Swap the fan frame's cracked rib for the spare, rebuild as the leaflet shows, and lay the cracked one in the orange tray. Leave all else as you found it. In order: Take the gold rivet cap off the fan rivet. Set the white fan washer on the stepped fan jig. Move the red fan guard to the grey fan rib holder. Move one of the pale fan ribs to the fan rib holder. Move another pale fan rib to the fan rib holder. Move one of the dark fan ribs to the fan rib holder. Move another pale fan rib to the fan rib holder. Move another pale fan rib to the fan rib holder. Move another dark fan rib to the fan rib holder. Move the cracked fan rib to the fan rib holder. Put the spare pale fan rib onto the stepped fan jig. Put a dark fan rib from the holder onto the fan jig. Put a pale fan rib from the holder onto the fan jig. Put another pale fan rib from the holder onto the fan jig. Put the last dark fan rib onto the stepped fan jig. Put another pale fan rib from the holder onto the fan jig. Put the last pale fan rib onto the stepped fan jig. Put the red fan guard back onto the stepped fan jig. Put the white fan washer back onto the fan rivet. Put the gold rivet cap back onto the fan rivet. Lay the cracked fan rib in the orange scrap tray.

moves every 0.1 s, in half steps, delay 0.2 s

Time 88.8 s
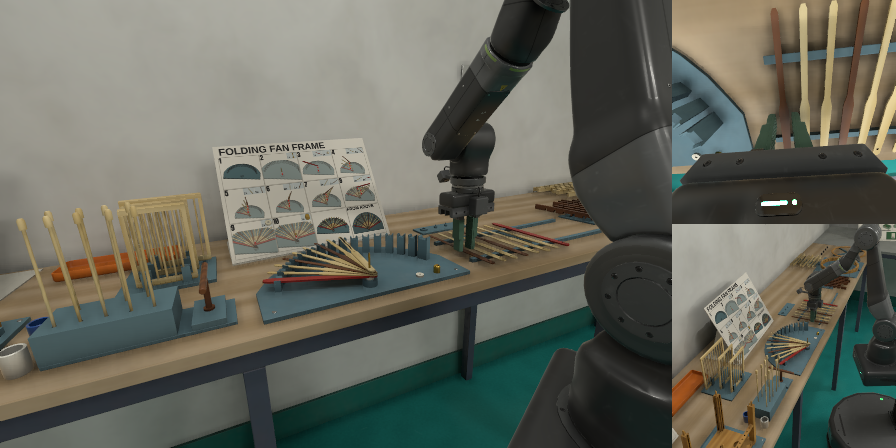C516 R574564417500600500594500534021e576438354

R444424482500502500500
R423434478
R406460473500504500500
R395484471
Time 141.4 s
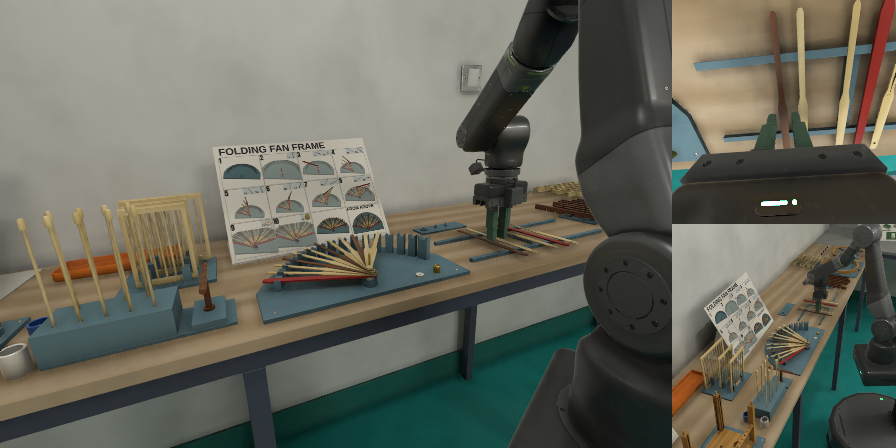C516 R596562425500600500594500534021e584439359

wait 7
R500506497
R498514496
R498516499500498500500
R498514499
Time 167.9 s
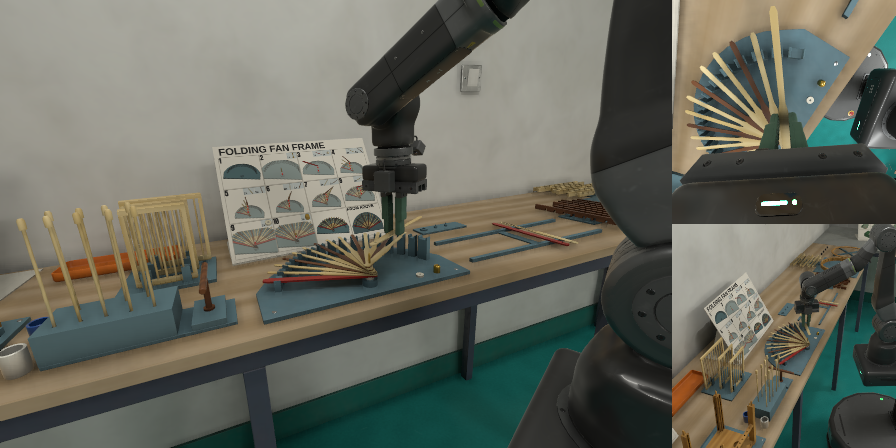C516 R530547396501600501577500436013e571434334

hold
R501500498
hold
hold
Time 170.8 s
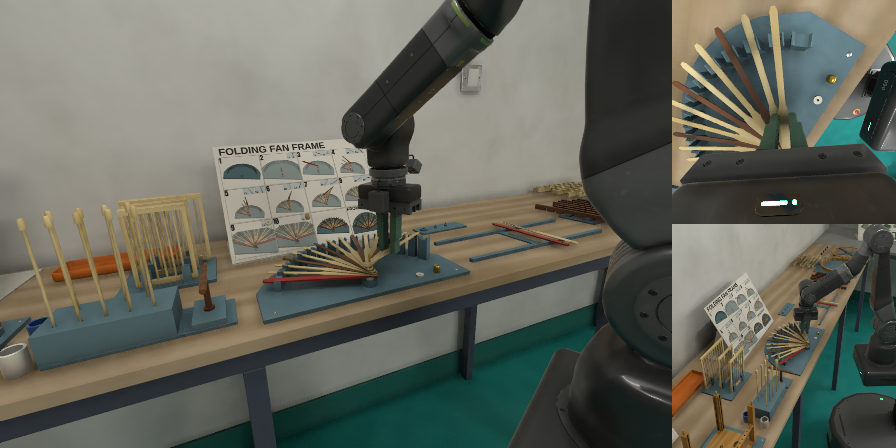C516 R529555396501600501576500435013e566435338

hold
hold
hold
R501486498
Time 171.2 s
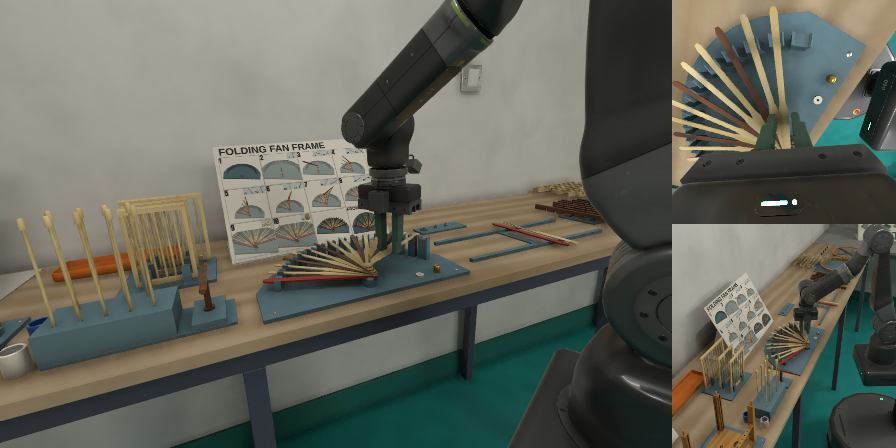C516 R529555396501600501576500435021e566435338

R504472501500498500500
R522458509500492500500
R546452517500486500500
R573466527500478500500
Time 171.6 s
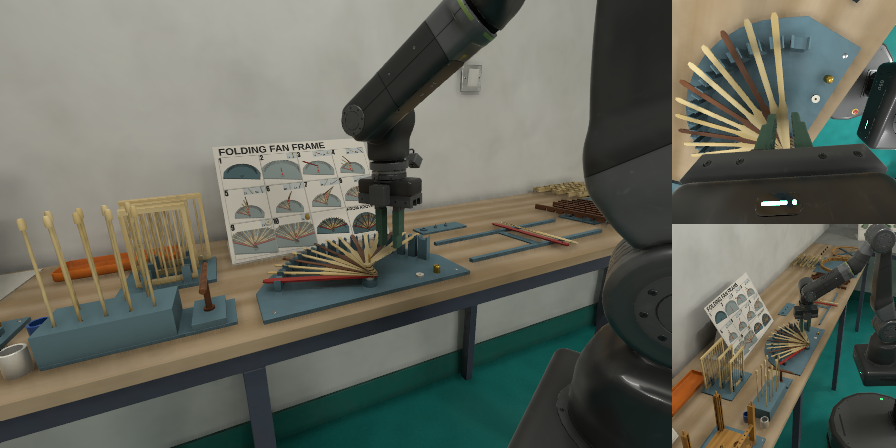C516 R530551396501600501577500436021e568435336

R592488535500472500500
R600500540500468500500
R603502540500468500500
R602504539501468498500
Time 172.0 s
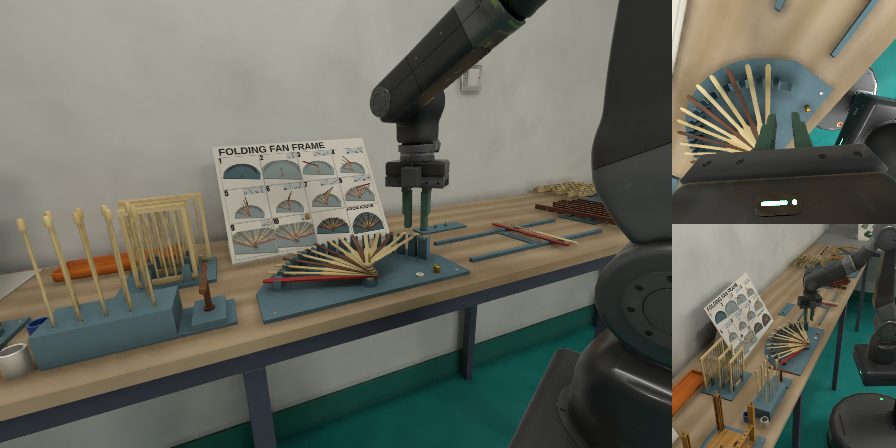C516 R546546403500600501587500450021e575433334

R602506539500468497500
R600512540500468497500
R600516540501468498500
R602518539501468498500
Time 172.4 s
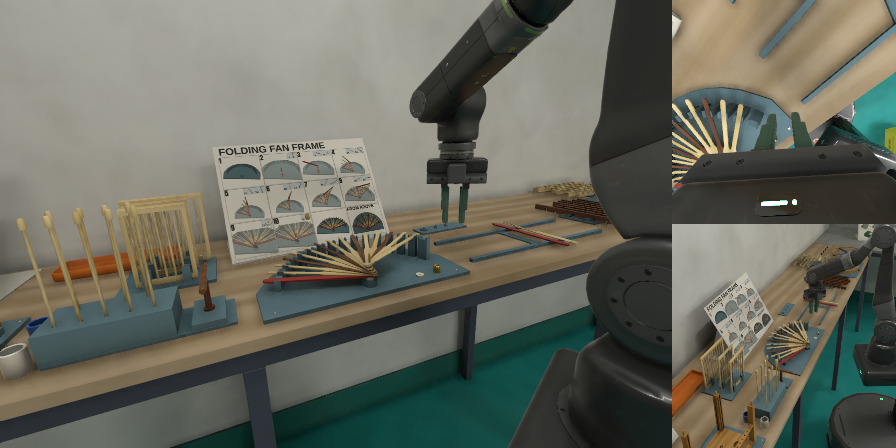C516 R568547412500600500596500473021e579433337

R602522539500468500500
R599524539500468500500
R599524539500468497500
R599522539500468497500
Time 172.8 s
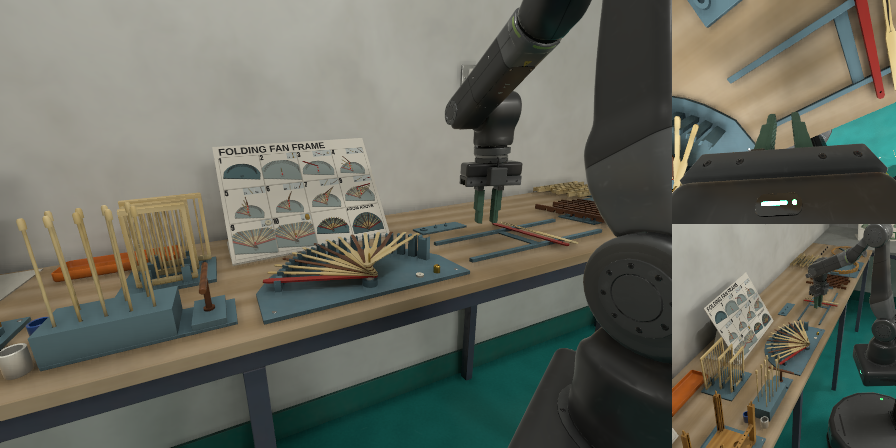C516 R590551420499600500600501496021e583435346

R599522539501468498500
R595522538501470498500
R587520534501472498500
R571520528501478498500
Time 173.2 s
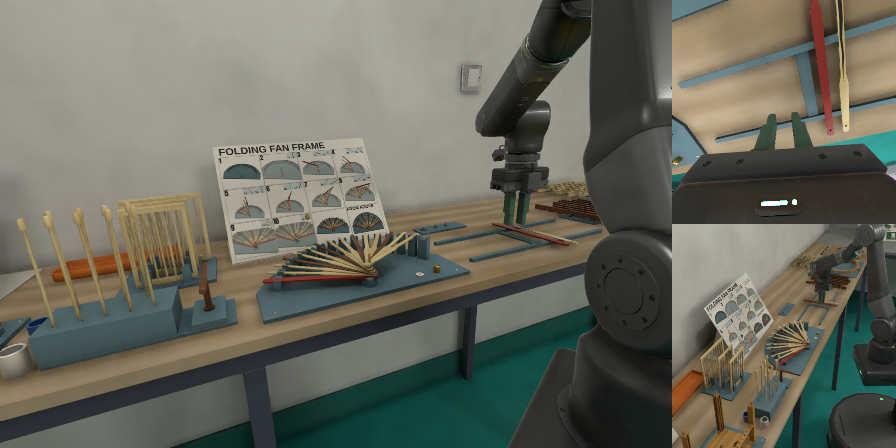C516 R611556429499600500598501520021e589439358

R552520519501484498500
R528520511500490497500
R510518504
hold
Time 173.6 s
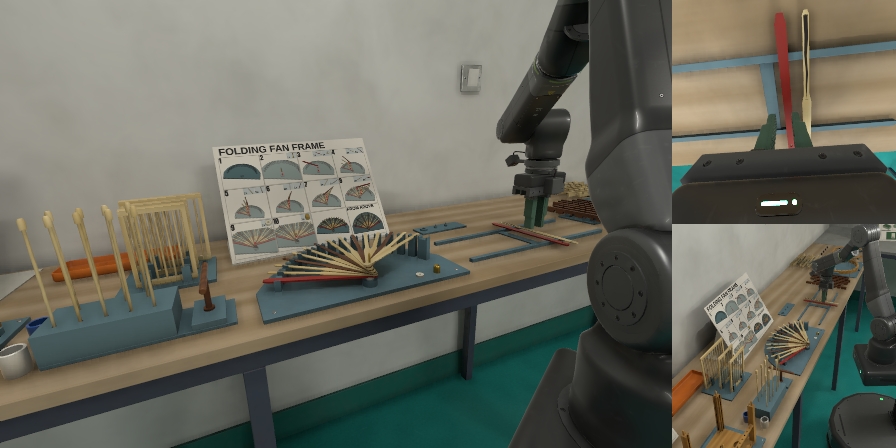C516 R625560435499600500594500534021e596443367

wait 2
R498500499
hold
R497500497
hold
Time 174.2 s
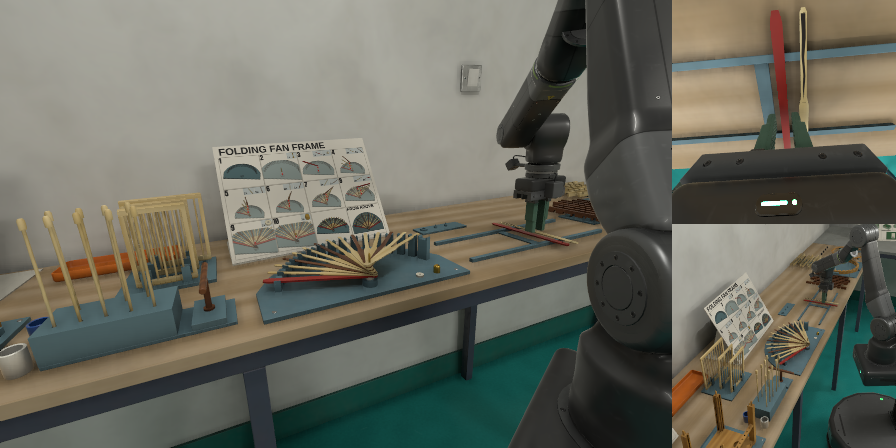C516 R625562435500600500594500535021e596444369

hold
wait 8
R501504498
R503512500
R502514501
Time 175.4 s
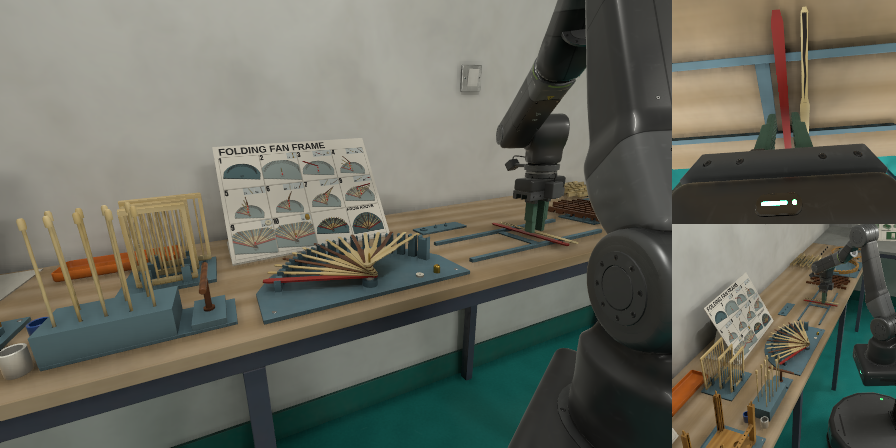C516 R625562435500600500594500535021e596444369

R500512500
hold
hold
R500498497502500501488
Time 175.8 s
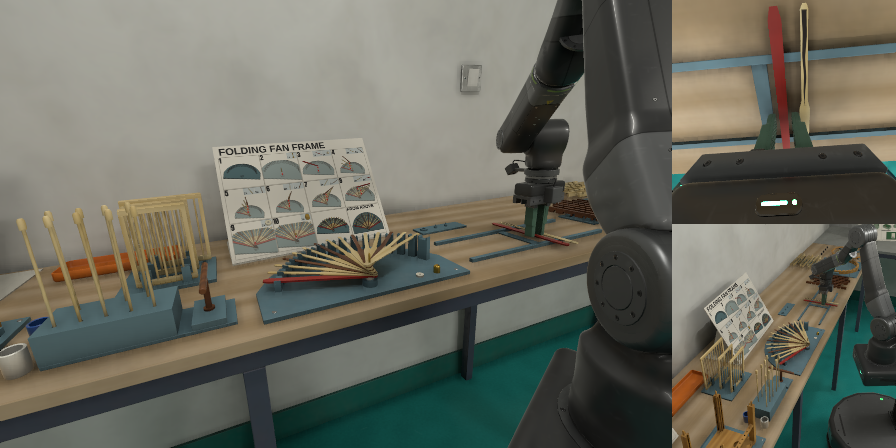C516 R625565435500600500594500535021e597446371

hold
hold
hold
hold
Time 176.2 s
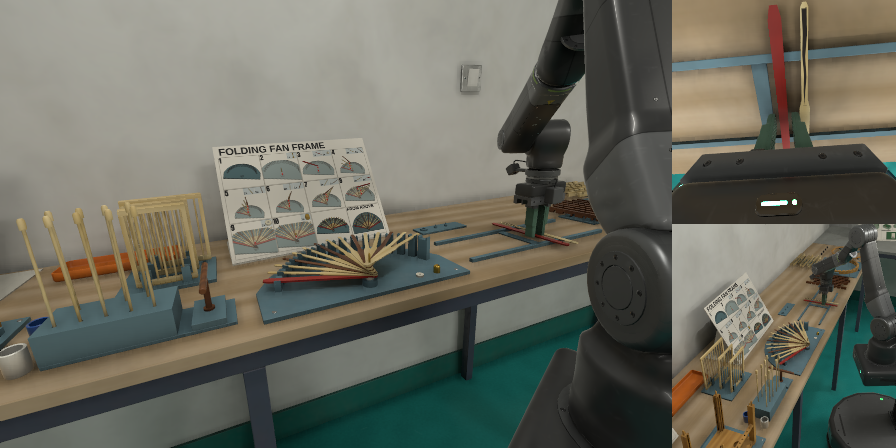C516 R625565435500600501594500535012e597445371

hold
R498488499500502500497
R493474496
R469466486500510500500
R445466475500520500500
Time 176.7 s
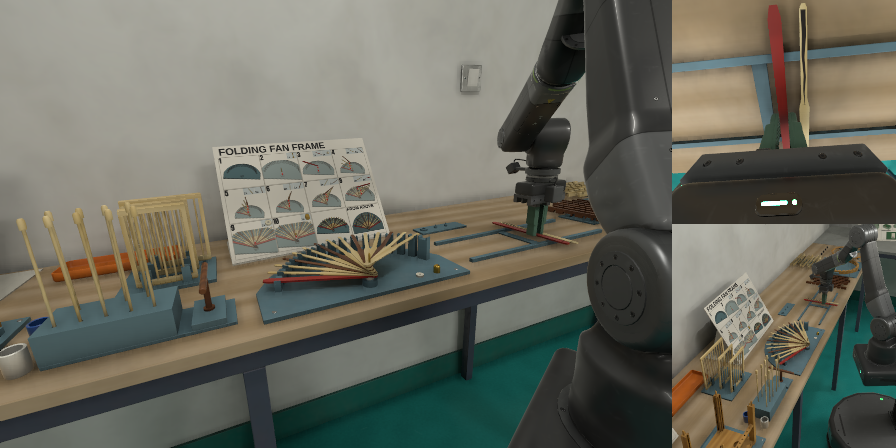C516 R625564435500600500594500534012e597445371

R421468465500530500500
R410472460500534500500
R404476458500534500500
R404476458500536500500
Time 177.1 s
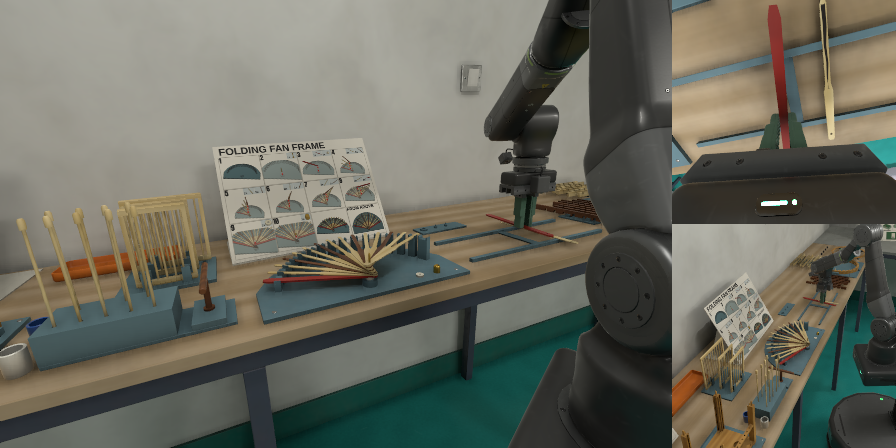C516 R612557429500600501598500518012e592441362

R404476458499536502500
R404476458499536502500
R404476458500536500500
R402476457502534501500
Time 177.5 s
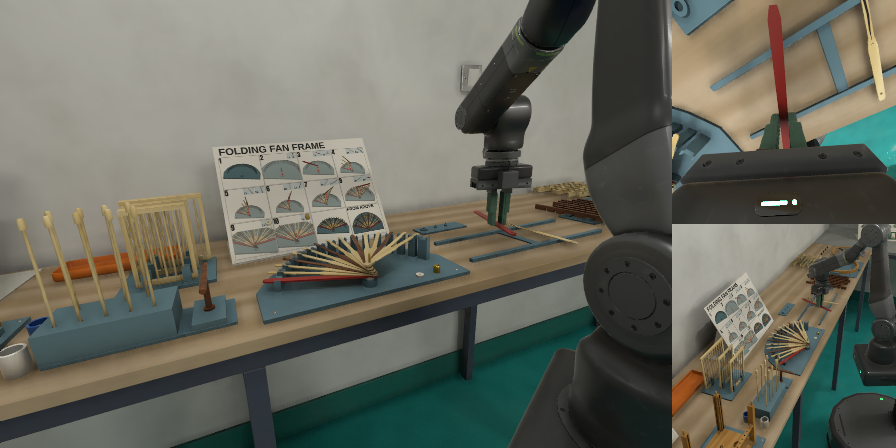C516 R592552420501600500600499491012e584436350

R402478457500534503500
R405482456499536502500
R404488458500536500500
R401492458500536500500
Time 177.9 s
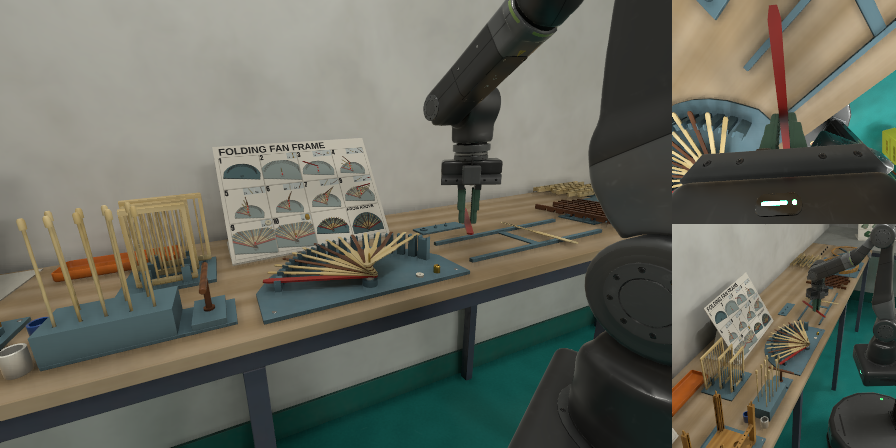C516 R571547411501600501594500466012e580433338

R399496457500536503500
R401498458500536503500
R408500459499534502500
R415500463499532502500
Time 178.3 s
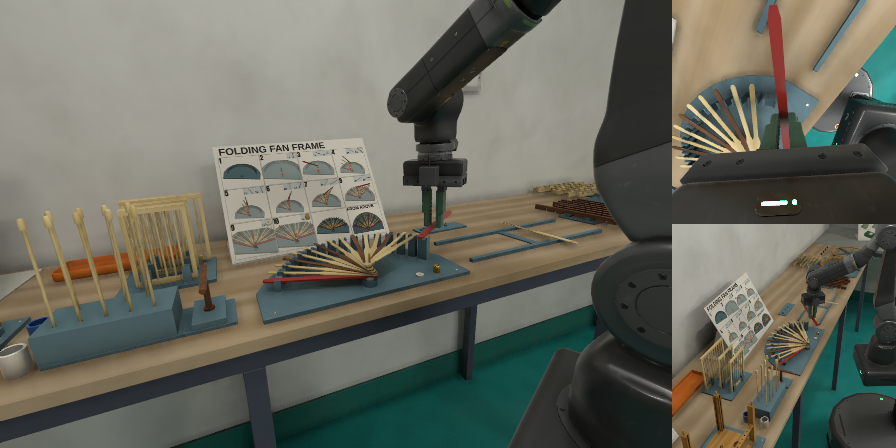C516 R550546402501600501581500442012e578433333

R430504470500526503500
R448508478502520501500
R471512488
R490514496499504502500
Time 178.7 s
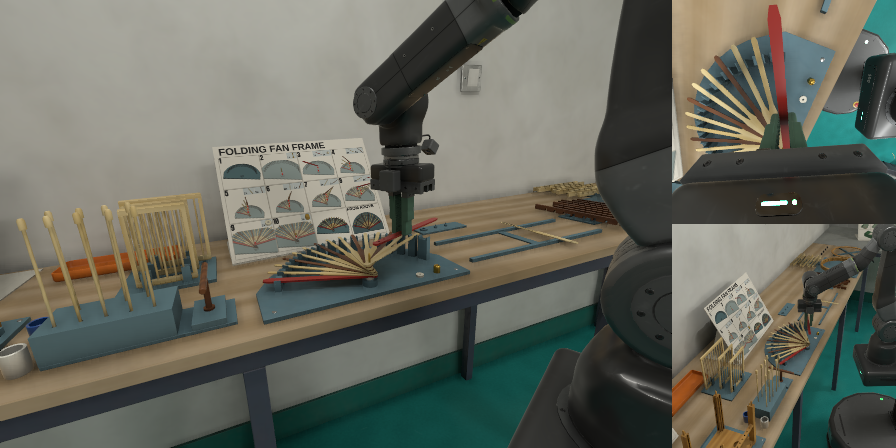C516 R534547395501600501567500426012e574433332

R500510500
hold
hold
hold
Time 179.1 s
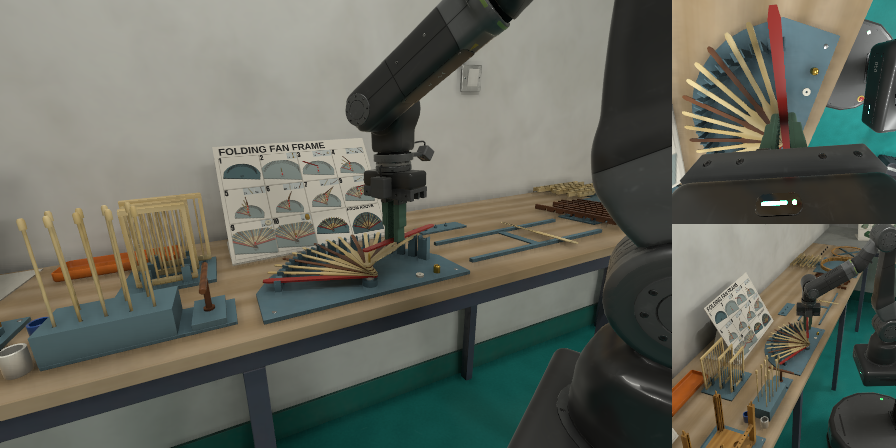C516 R531549394501600501564500423012e571433333

hold
R500500500
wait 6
R501500498
R501504498
R498508499500498500500
R498510499
R501514498
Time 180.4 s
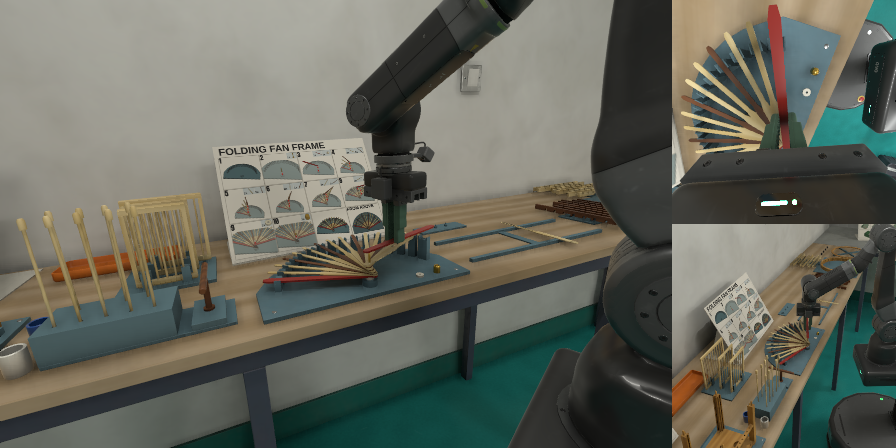C516 R531550394501600501564500423012e571433333

R501518498
R500520500
R500516500
hold
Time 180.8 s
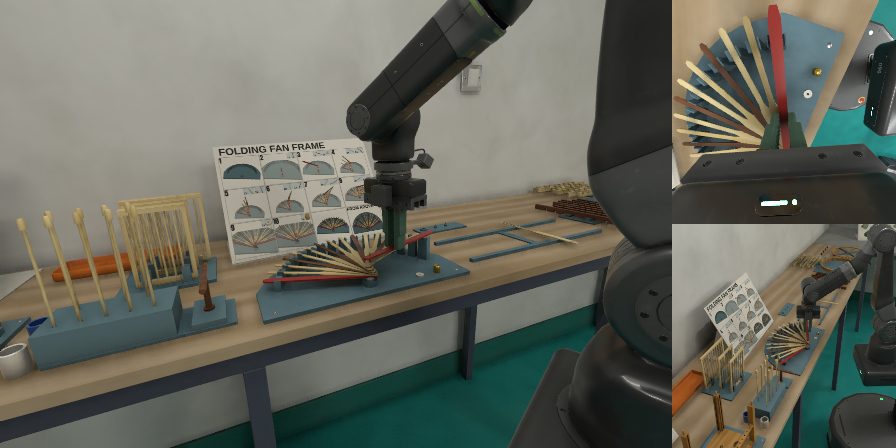C516 R531553394501600500565500424012e570434335

R501502498
hold
hold
R501500498500500500509
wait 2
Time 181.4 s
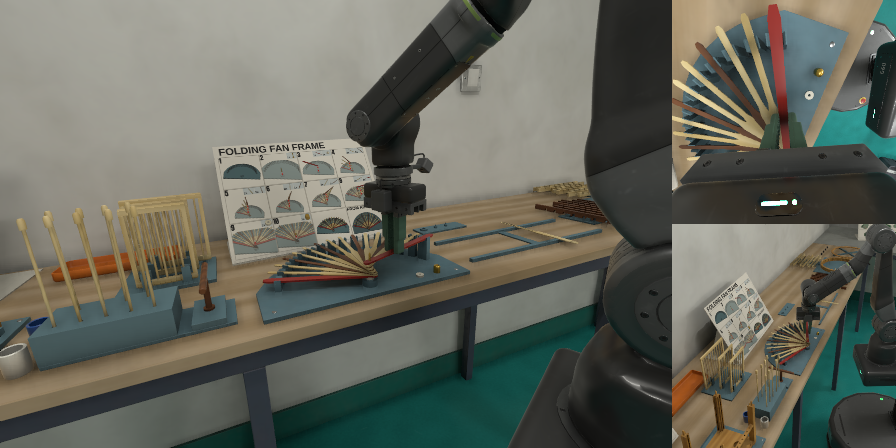C516 R531555394501600501565500424012e568434336

hold
R500500500
hold
hold
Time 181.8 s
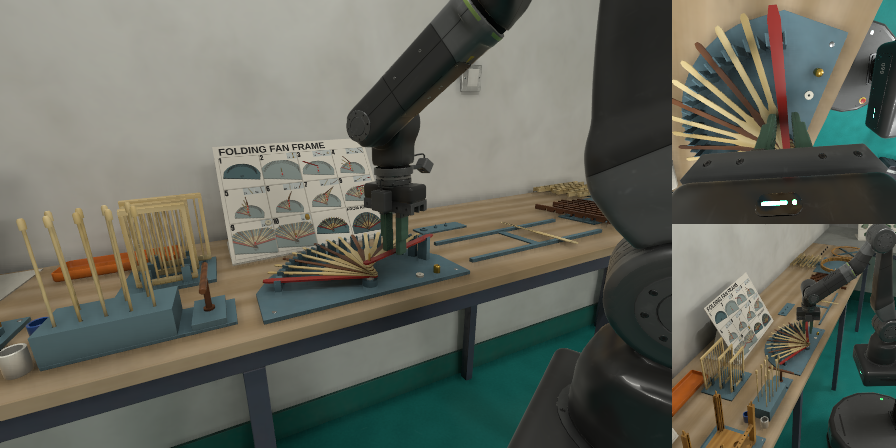C516 R531555394501600501565500424021e568434336

hold
R501490498
R507480495
R529480485
R548490476499502502500
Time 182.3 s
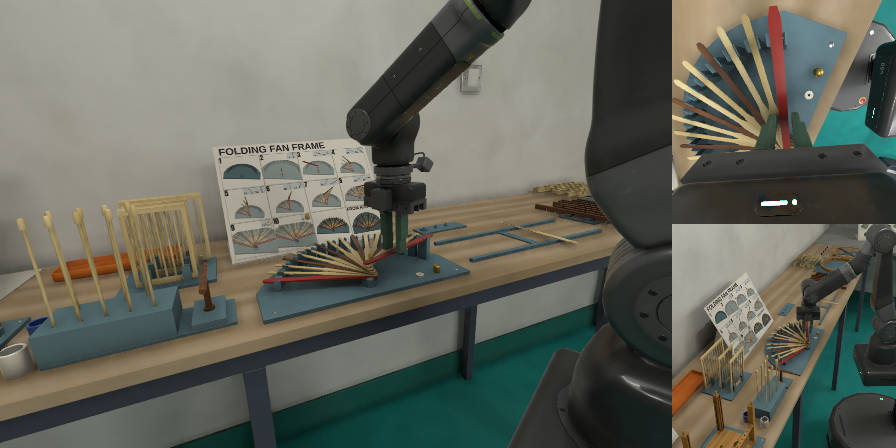C516 R531554394501600501565500424021e569434335

R551514476
R541538480
R523548489
R508546494
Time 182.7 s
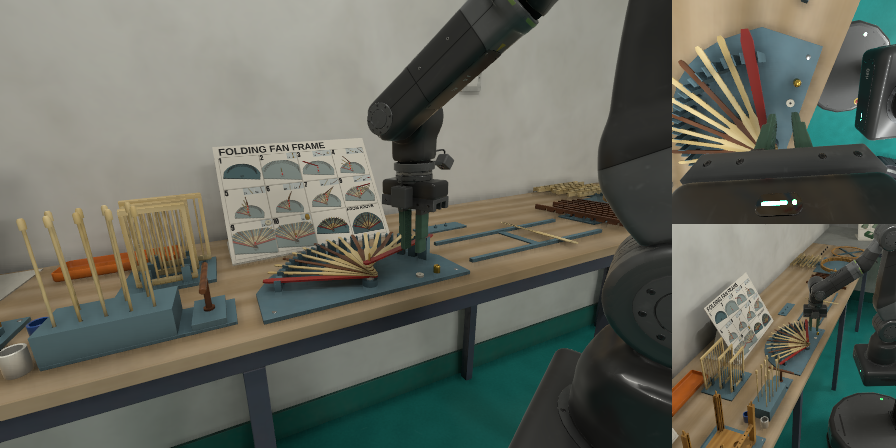C516 R540554389500600500564500423021e575433331

R500534497
R500518500
R500508500
hold
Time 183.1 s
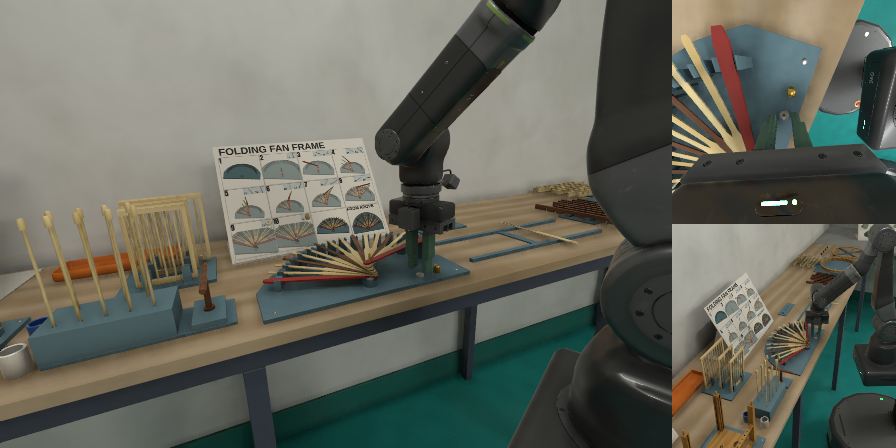C516 R542563388500600500564500423021e571434335

hold
R501498498
hold
hold
hold
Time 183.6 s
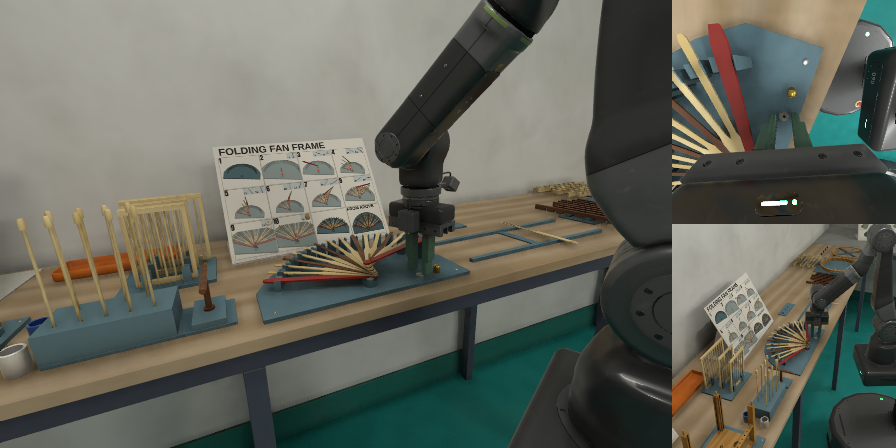C516 R542563388500600500564500423021e570434336

hold
R500504500
R501510498
R501512498
R501508498
R500504500
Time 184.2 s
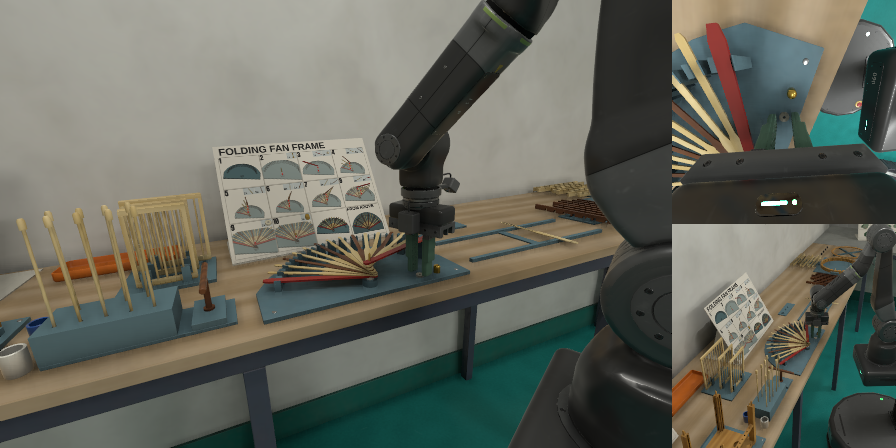C516 R542564388500600500564500423021e569434336

hold
hold
R501500498500500500488
hold
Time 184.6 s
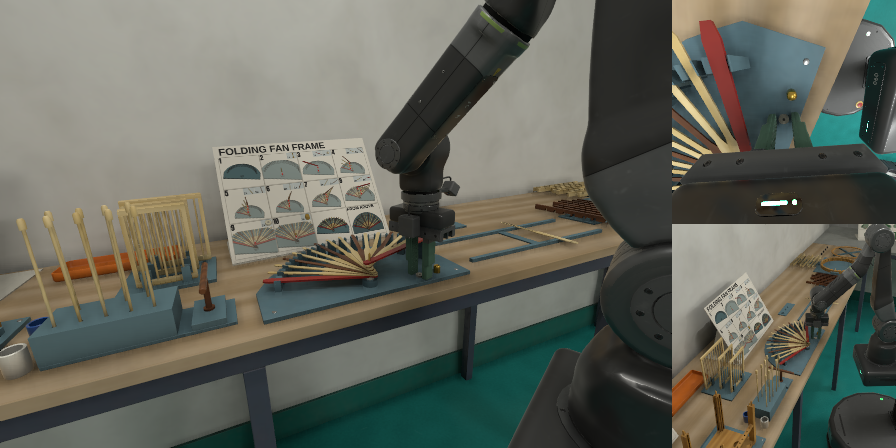C516 R542566388500600500564500423021e569435337

hold
hold
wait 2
R500486500500500500496
R500472500500500500504
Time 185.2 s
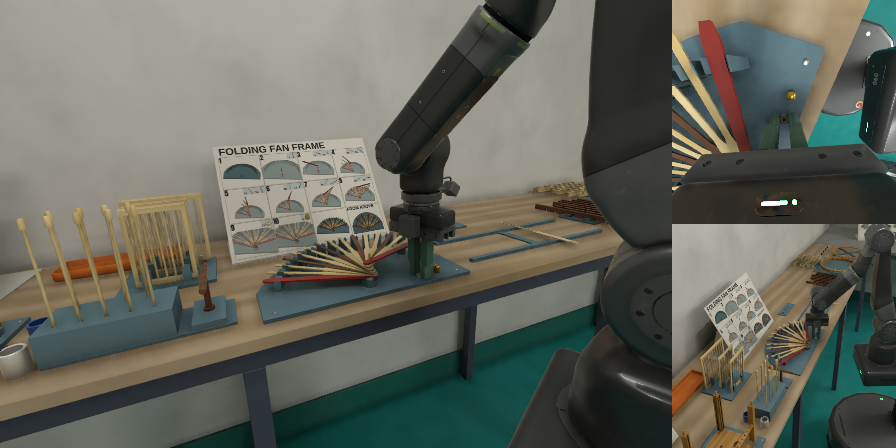C516 R542566388500600500564500423013e569435337

R498448499
R491428498
R467422492
R442430487
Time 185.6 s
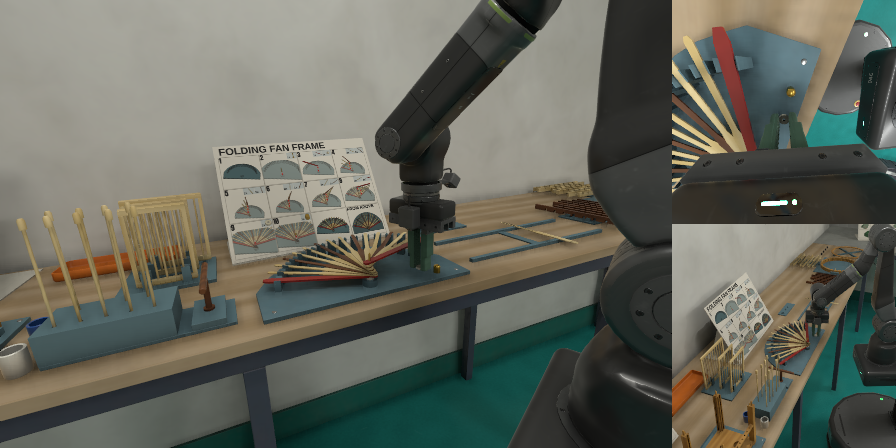C516 R542560388500600500564500423013e573433333

R424456481
R417480480
R427494483
R442498487
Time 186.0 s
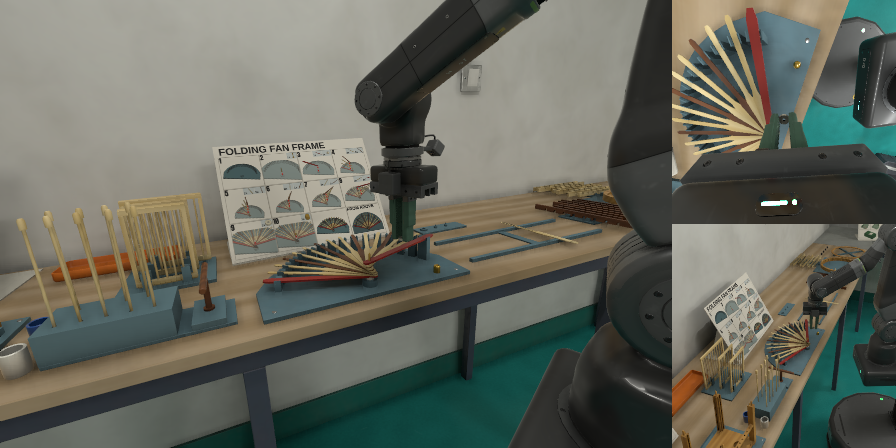C516 R531546386501600500564500423013e577432327

R465504491
R483506495
hold
hold
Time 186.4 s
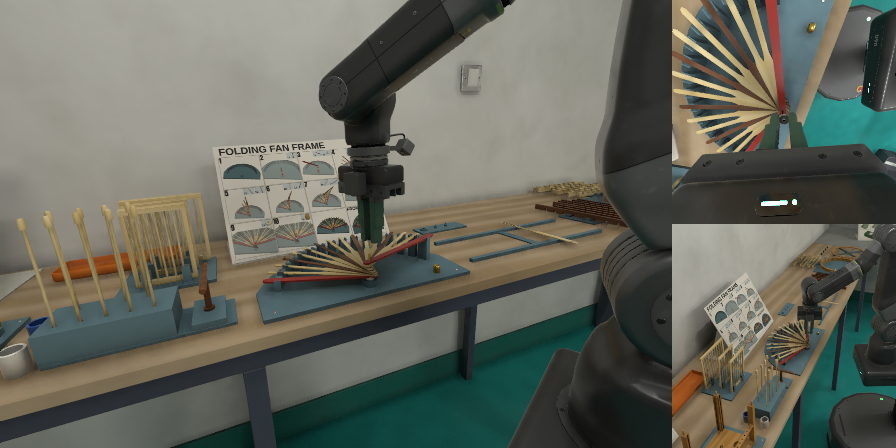C516 R518545383501600500564499423013e571433329

hold
hold
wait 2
R502510501
R502518501
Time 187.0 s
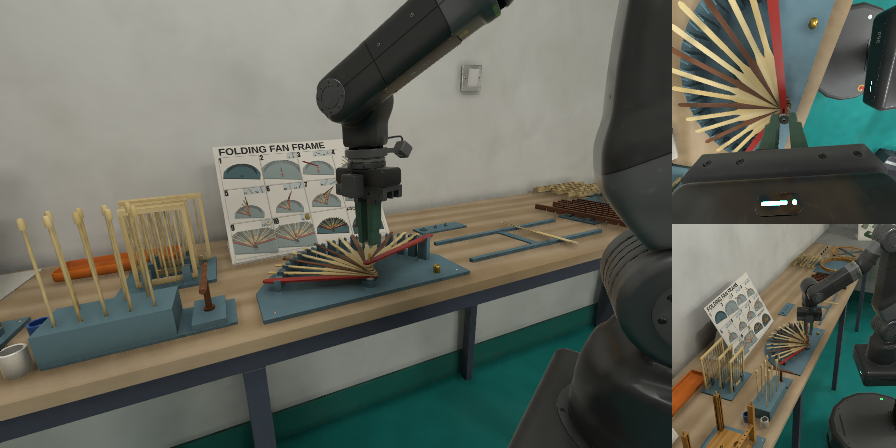C516 R518546383501600500564500423013e570433329

R500522500
R501520498
R501518498
R501516498
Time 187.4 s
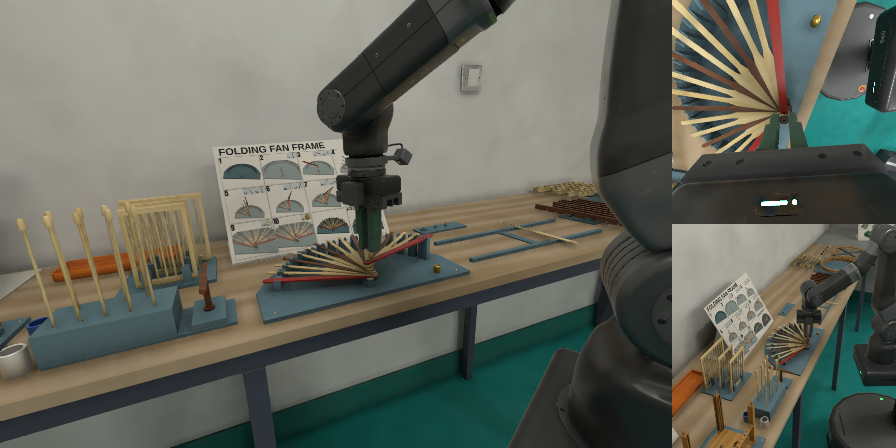C516 R518550383501600500564500423013e568434330

R500516500
R500516500
R503510500
hold
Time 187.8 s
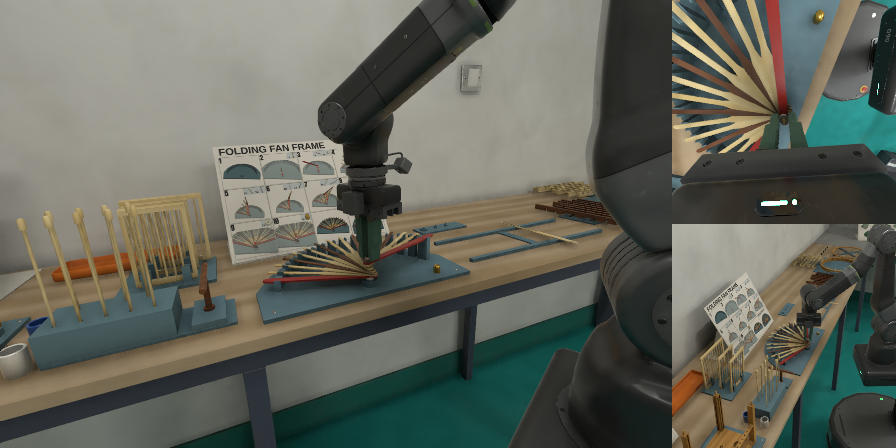C516 R518553383501600500564500423013e566434332

hold
hold
R500500500500498500510
R500500500500498500508
R500500500500500500500
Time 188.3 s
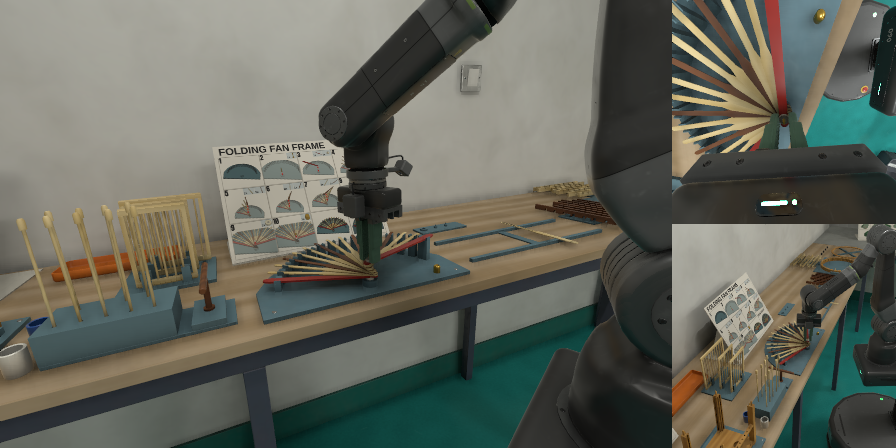C516 R518554383500600500564500423013e566434332

hold
hold
hold
hold
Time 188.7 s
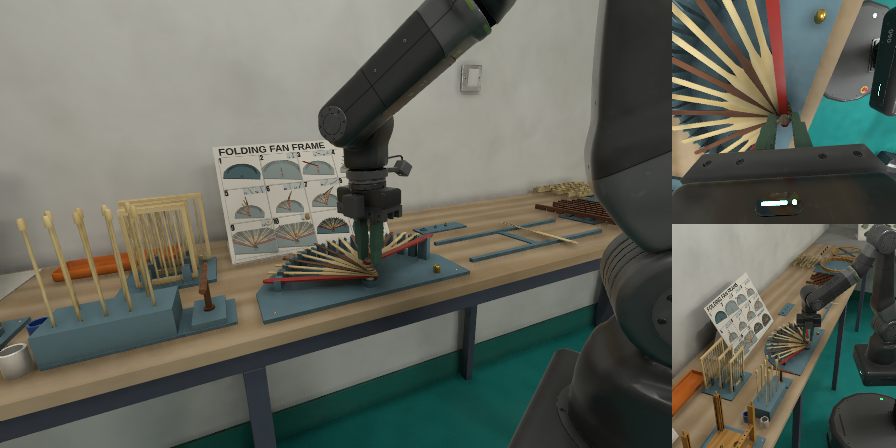C516 R518554383501600500565500424021e565434332

hold
R501490498
R507480501
R526472507
R549472511
R572482518
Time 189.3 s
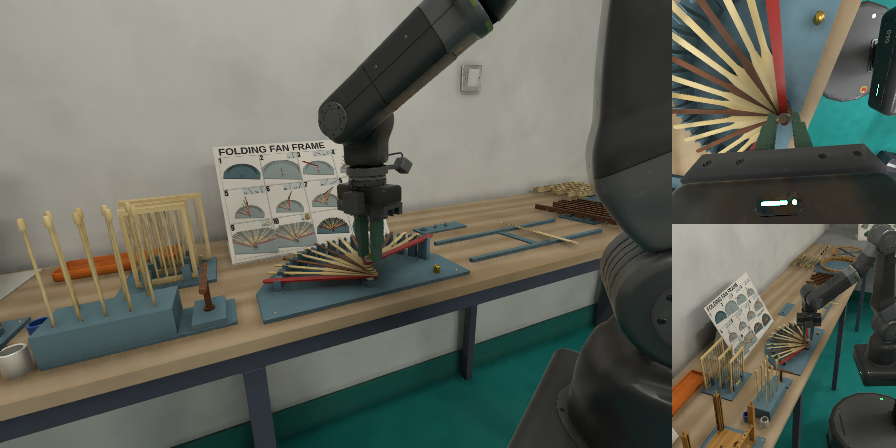C516 R518552383500600500565500424021e567434332

R588494521
R594502524
R592506523
R578522521
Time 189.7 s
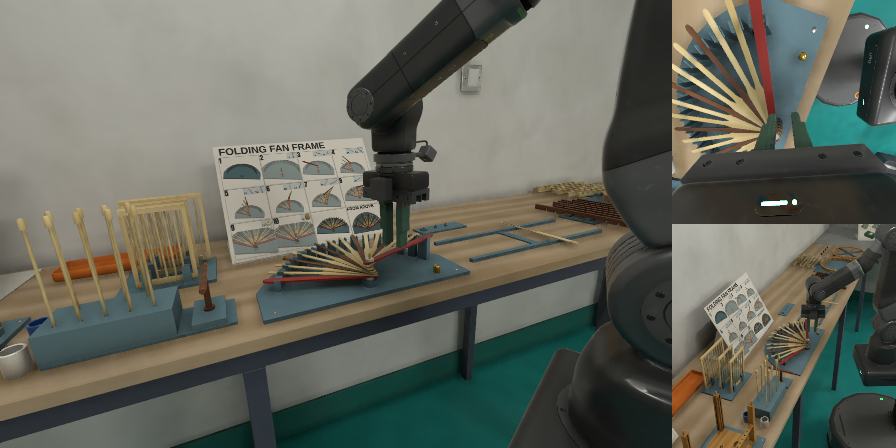C516 R532548387500600500565500424021e575432328

R561538516
R537546509
R519544503
R506532500
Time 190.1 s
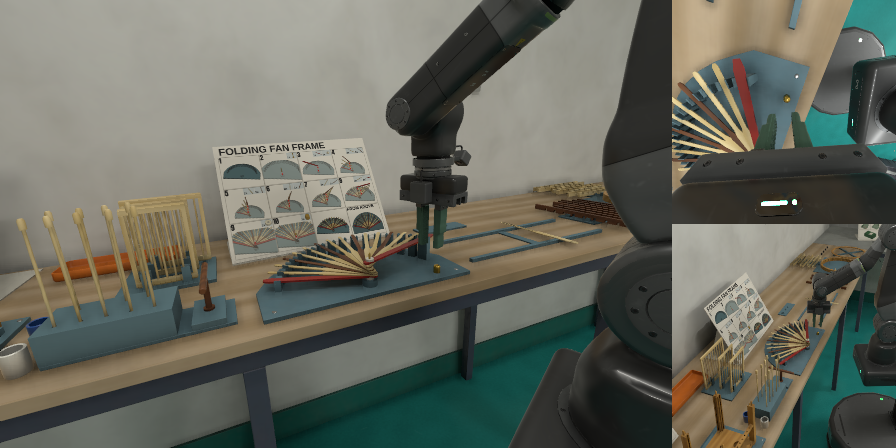C516 R549553391500600500565500424021e578432329

R500520500
R500510500
hold
hold
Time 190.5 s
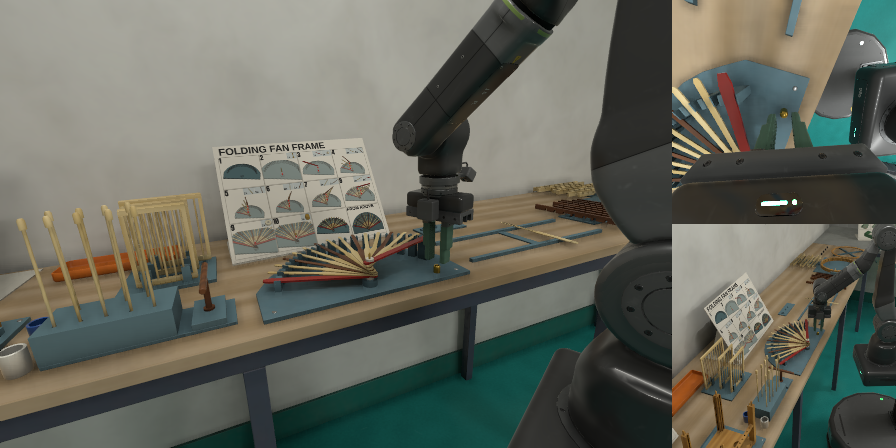C516 R551560392500600500565500424021e575433334

hold
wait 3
R501508498
R501518498
R500522497
